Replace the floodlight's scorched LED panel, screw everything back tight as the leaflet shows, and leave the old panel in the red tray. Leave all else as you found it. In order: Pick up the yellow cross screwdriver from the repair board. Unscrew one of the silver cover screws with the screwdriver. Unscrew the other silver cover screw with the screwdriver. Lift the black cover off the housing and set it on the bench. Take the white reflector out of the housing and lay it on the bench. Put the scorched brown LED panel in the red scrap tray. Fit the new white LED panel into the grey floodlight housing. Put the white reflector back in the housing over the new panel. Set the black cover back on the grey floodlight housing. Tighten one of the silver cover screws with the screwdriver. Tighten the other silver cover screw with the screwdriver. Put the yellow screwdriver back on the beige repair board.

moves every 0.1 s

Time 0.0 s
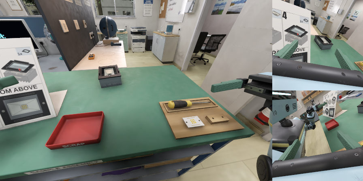C538 R550529283401511488492528596110e614594263 L412527301524512596597490477110e368584214 E491538

hold
R500498500 L500498500
R500494499e507491495 L500493499e500494500
R500488499e510483491 L500488499e501488499
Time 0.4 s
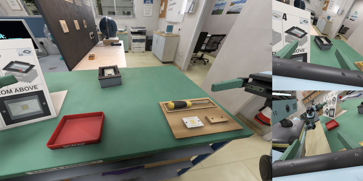C538 R550528283401512488492528596110e615594263 L412527301524512596597490477110e368584215 E491538

R500483499e509478491 L500482499e501483498
R500479500e509474493 L500478500e500479499
R500474500e510470496 L500474500e498474501
R500474500501500500500e508472497 L500475500500500500500e498475501
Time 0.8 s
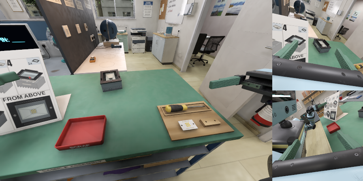C538 R550527285401512488492528596110e619591262 L411526303524512596597490477110e367582217 E491538

R500476500e506474497 L500476500501500500500e499477500
R500478500e505476496 L500478500e500479500
R500481500e503479496 L500480500e501481500
R500481500e502479496 L500480500e501481500
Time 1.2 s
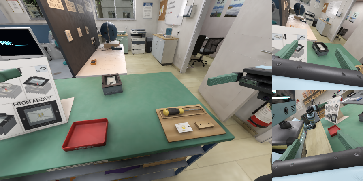C538 R549527288401512488491527596110e621590264 L411525306524511596597490477110e367583220 E491538

R500479500e503477497 L500479500e501479500
R500478500e503476497 L500478500e501479500
R501478500e503477496 L500479500e501479499
R501479500e503477496 L501479500e501479499
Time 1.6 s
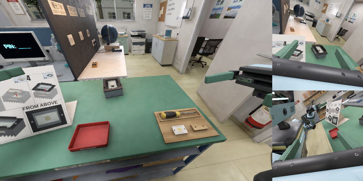C538 R549527290401512488492527596110e622588265 L410525308524511596597490477110e367582222 E491538

R500480500e502478496 L501480499e502480499
R499479500e502477495 L500479499e502480498
R500478500e502476495 L499478500e502479498
R500478500e503475494 L500478500e502478498
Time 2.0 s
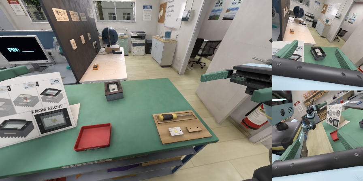C538 R549528294401512488492527596110e622589267 L410526312524511596597490477110e367584226 E491538

R500480500e503476493 L500481501e503480497
R500484500e502478491 L500485501e505483495
R500490501499500500500e501483489 L500491501e506488493
R500496502e502490491 L500497501499500500500e504494495
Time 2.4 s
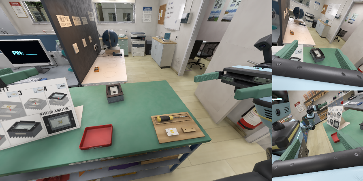C538 R548532299401511488491528596110e622590268 L409530317524511596597490477110e368587228 E491538

R500501502e503496496 L500501501
L500501501
hold
hold
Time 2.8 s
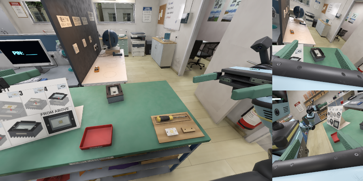C538 R548532300401512488491528596110e623589267 L409531318524512596597490477110e369587228 E491538

hold
B501500498
B503500495
B503500495
hold
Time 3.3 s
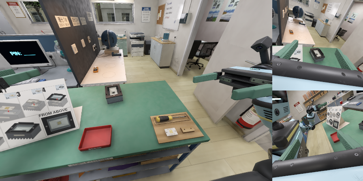C538 R548532300401512488492528596110e623589267 L409531317524512596597490477110e369587228 E491538

B501500498
B502500497
B503500495
B504500494
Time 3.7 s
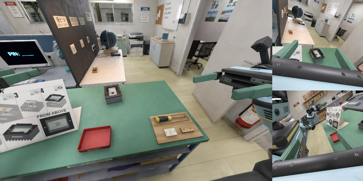C538 R548532300401512488492528596110e623589267 L409531317524512596597490477110e369587228 E491538

B505499493
B506499491
B507500489
B508500488
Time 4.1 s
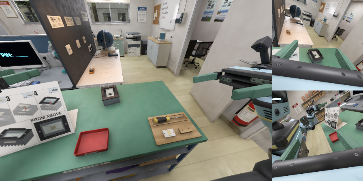C538 R548532300401512488492528596110e623589267 L409531317524512596597490477110e368587228 E491538

B508500487
B508499486
B509499485
B510499485
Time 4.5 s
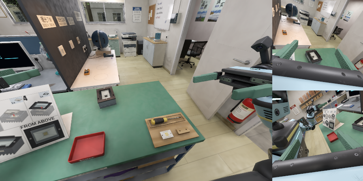C538 R548532300401512488492528596110e623589267 L409531318524512596597490477110e369587229 E491538

B510500484
B511500484
B511499483
B511499483
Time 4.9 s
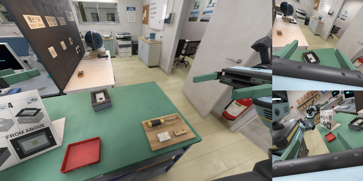C538 R548532300401512488492528596110e623589267 L409531317524512596597490477110e369587228 E491538

B510499483
B510499484
R499499499 B510500484
B510500484
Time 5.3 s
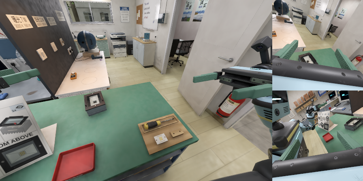C538 R548532300401512488492528596110e623589267 L409531317524512596597490477110e368587228 E491538

B510499485
B509499486
B508500487
B507500488
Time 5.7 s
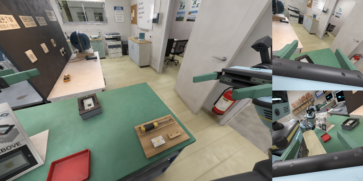C538 R548532300401512488492528596110e623589267 L409531317524512596597490477110e368587228 E491538

B507500489
B506500491
B505499492
B504499493
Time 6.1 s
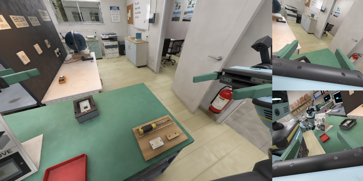C538 R548532300401512488492528596110e623589267 L409531317524512596597490477110e369587228 E491538

B503500495
B502500497
hold
hold
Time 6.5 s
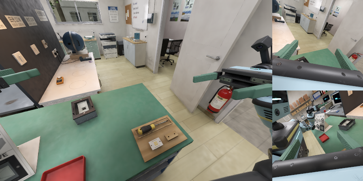C538 R548532300401512488492528596110e623589267 L409531317524512596597490477110e369587228 E491538

B501500499
B502500498
B502500497
B502500496
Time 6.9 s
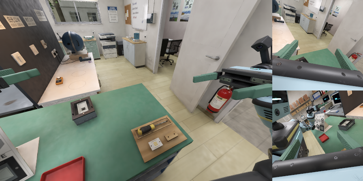C538 R548532300401512488492528596110e623589267 L409531317524512596597490477110e369587228 E491538

B503500495
B504500494
B504500494
B504500494
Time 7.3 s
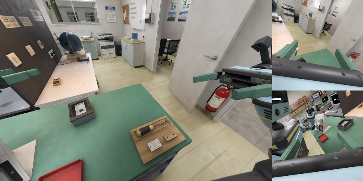C538 R548532300401512488492528596110e623589267 L409531317524512596597490477110e369587228 E491538

B504500493
B505500492
B505499492
B505499492
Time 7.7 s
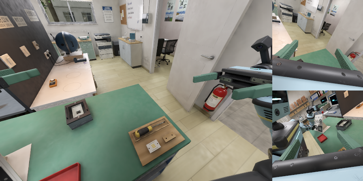C538 R548532300401512488492528596110e623589267 L409531317524512596597490477110e369587228 E491538

B505500492
B505500491
B505500492
B505500492
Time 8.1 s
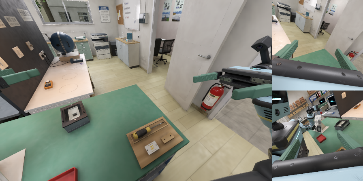C538 R548532300401512488492528596110e623589267 L409531317524512596597490477110e369587228 E491538

B505500492
B505499493
B504499494
B504500494
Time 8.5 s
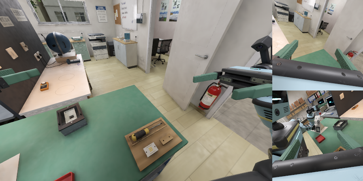C538 R548532300401512488492528596110e623589267 L409531317524512596597490477110e369587228 E491538

B503500495
B503500496
B502500497
B502500497
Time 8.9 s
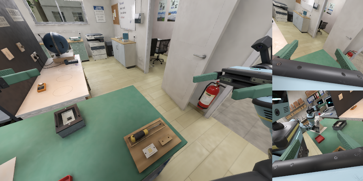C538 R548532300401512488492528596110e623589267 L409531317524512596597490477110e369587229 E491538

hold
hold
hold
hold
E506508
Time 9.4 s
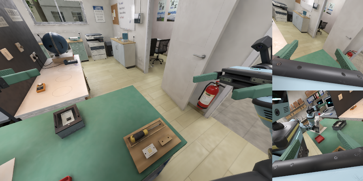C538 R548532300401512488492528596110e623589267 L409531317524512596597490477110e369587228 E491538

E522529
E541553
E551566
E543556
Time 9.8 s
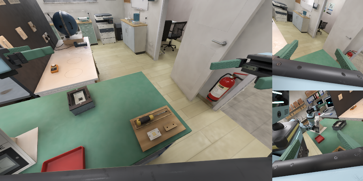C548 R557528295401512501505528596110e627585252 L422527331537512592593490464110e370583248 E499548

hold
hold
hold
hold
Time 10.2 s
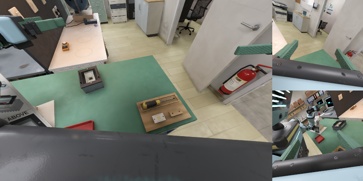C555 R562526291401512510513528595110e629583243 L431525339545512588589490456110e372581262 E504555

hold
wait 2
R497506502501499498460 L495498497500500507460
R493513503502497496460 L489495494499499516460
R491517504502496495460 L481491490498498525460
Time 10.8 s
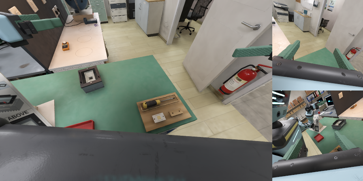C555 R561528292401514509513527596096e628583243 L430524339544515589590497456100e368575261 E504555

R490520505502496494460 L473488484497497531463
R488523506503496492472 L464485475494496537500
R487525507504495491500 L458483468491495540500
R487527507504495491500 L457484462490495536500e484441468
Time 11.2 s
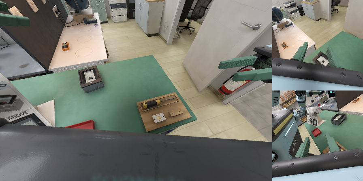C555 R556539294403525503508521597046e627584246 L414518328521543588581544460056e356548251 E504555

R487527508503495492500 L460489458489495530500e493467481
R486527508503494492500 L468496457487498522500e496483485
R486527508504494491500e496501508 L476502458487502515500e499498494
R486527507504495491500e493501510 L487508465490507506500e505524519
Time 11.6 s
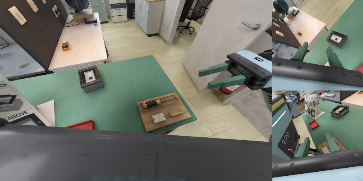C555 R550549297406535497502516599046e624584250 L401514312500559581565561455056e354539244 E504555

R487528508504495491500e491504512 L497515476494511497500e510541531
R487528509503495491500 L505518489499513489500e514548527
R486527509503495491500 L511518497503513484500e516552519
R486527508504494491500 L515518506506512479500e519556510
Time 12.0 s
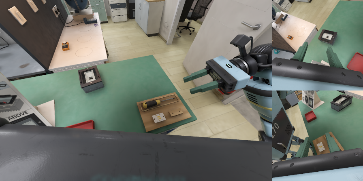C555 R545561301413548492496511599046e620586255 L401520303518562576559555441056e359559255 E504555

R487528508504494491500 L518517515508512475500e521559500
R487527508504495491500 L524519523508512473500e523559492
R487527508504495491500 L530522529506512471500e529557492
R488527509504495491500 L539523531501513474500
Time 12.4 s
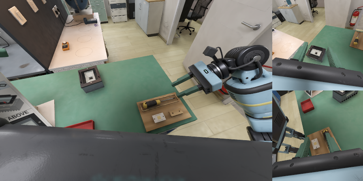C555 R538574304421560487489506599046e615587261 L410528310552540575565539435056e370584254 E504555

R488527509504495491500 L548523530496515478500
R487528509504494491500 L556522526491517485500
R487527509504495491500 L560520521487518493500e517502526
R488525508503495492500 L561519517485518502500e511486536
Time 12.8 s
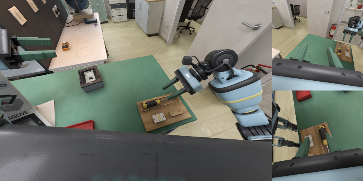C555 R533586308431571485481502598046e610588266 L432538323577528557555514418056e380592261 E504555

R489524507503495492500 L561518516484516509500e509475544
R491522507503496493500 L553516517483510516500e510464550
R492518506503497494500 L542512518485504522500e515458551
R493514505503497495500 L529506517490499521500
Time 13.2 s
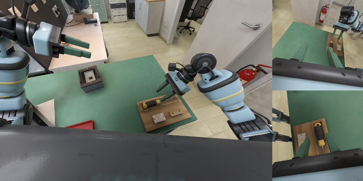C555 R528596312442579483474501596046e605589270 L458546331577556530537499407056e386578281 E504555

R494512504502498496500 L517502514494496517500
R497507502501499498500 L507501508497497510500
hold
hold
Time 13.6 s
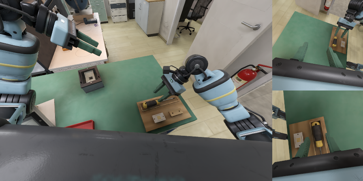C555 R526600313445582484471500596046e603589271 L463547335566569529540500409056e390570290 E504555

hold
hold
hold
L501500500e490491497
Le479481493
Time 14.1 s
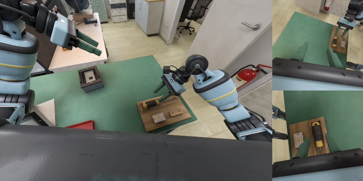C555 R526600313445582484472500596046e603589271 L463547335566569529540500409056e388569289 E504555

Le476476490
L500500500500500500500e478475490
Le480474490
Le482475490
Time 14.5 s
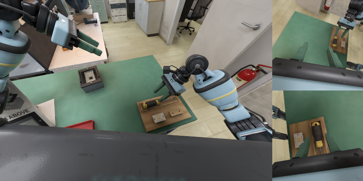C555 R526600313445582484472500596046e603589271 L463547335566569529541500409056e379558285 E504555

Le484475490
Le487476491
Le489477491
L500499500500500500500e491478492
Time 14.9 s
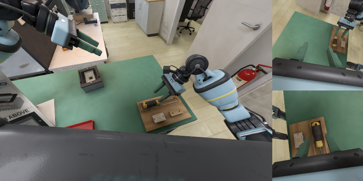C555 R526600313445582484472500596046e603589271 L463547335566569529541500409056e373548281 E504555

Le491479492
Le492480492
Le494478492
Le495480493
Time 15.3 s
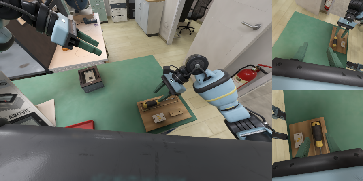C555 R526600313445582484472500596046e603589271 L463547335566569529541500409056e369539278 E504555

L500501500e497480494
Le497482494
hold
Le499495498
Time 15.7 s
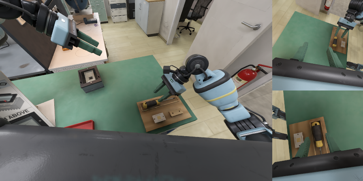C555 R526600313445582484472500596046e603589271 L463547335566569529541500409056e368531275 E504555

hold
hold
R500502500
R499513498
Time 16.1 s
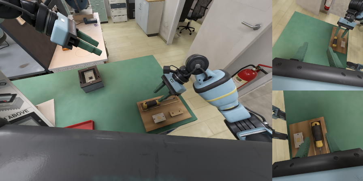C555 R526600313445582484471500596046e603589271 L463546335566569529541500409056e368531275 E504555

R499525497500501500500
R500529497
R500527498
R500521499
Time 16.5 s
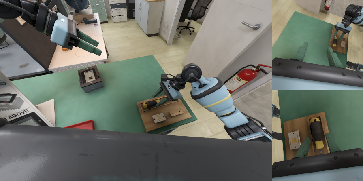C555 R526611312445582484472500596046e604593266 L463546335566569529541500409056e368531275 E504555

R500514500
R500507500
R500503500
hold
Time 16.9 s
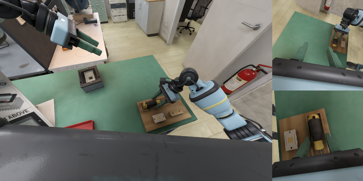C555 R526615312445582484472500596046e604594265 L463546335566569529541500409056e368531275 E504555

hold
R500499500500500500460
R500499500500500500460
R500500500500500500460
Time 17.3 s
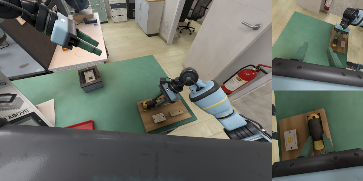C555 R526615312445582484472500596029e604594265 L463546335566569529541500409056e368531275 E504555

R500500500500500500470
hold
hold
hold
hold
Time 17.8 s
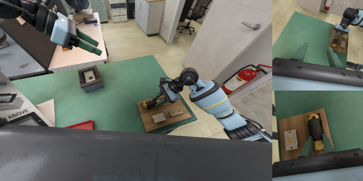C555 R526615312445582484472500596029e604594265 L463546335566569529541500409056e368531275 E504555

R500485500
R498469501499500500500
R489459508498499504500
R477456515497498509500
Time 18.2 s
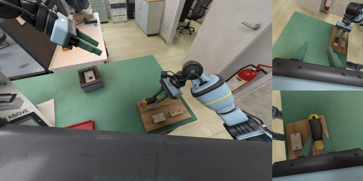C555 R524604313443580483472500596028e602591270 L463546335566569529541500409056e368531275 E504555

R467459522495497513500e468493527
R461464526494497516500
R458467528494497517500
R458467529494497517500
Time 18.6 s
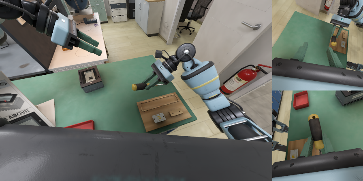C555 R510589322430566475468502595028e587587282 L463547335566569529541500409056e368531275 E504555

R458466529494497518500
R459467528494498518500
R460468527494498517500
R463469526495498516500
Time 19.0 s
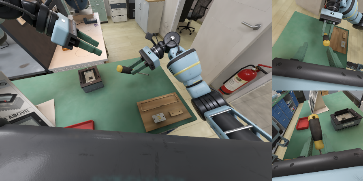C555 R490573336416540464462502592028e569580291 L463547335566569529541500409056e368531275 E504555

R470475521496498513500
R478482516497499509500
R488490509499500505500
hold
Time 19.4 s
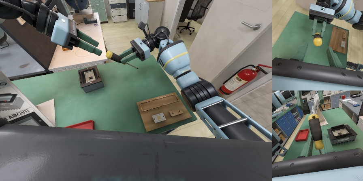C555 R480565343412526461459500591028e558571296 L463547335566569529541500409056e368531275 E504555

hold
hold
hold
L508510504501500501500
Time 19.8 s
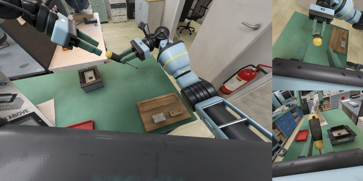C555 R480565343412526461460500592028e558571296 L463547335566569529541500409056e368531275 E504555

L517520509501499501500
L521524511
L521522511
L520521509
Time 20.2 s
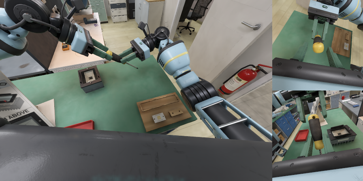C555 R480565343412526461460500592028e558571295 L470555339565569530541501409056e373533281 E504555

L518519508
L511512505
hold
L500500500501500500500
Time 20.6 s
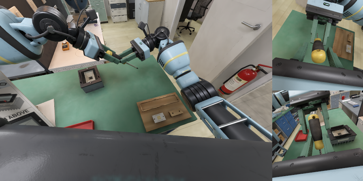C555 R480565343412526461460500592028e558571295 L476561342565569530541501409056e376535285 E504555

hold
hold
L500499500500500500460
L499499500500500500460
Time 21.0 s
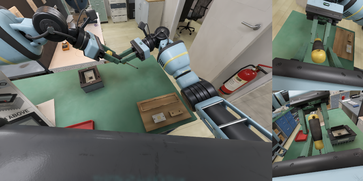C555 R480565343412526461460500592028e558571296 L476561342565569531541502409048e376535285 E504555

L499500500500500500460
L499500500500499500466
hold
L500500501
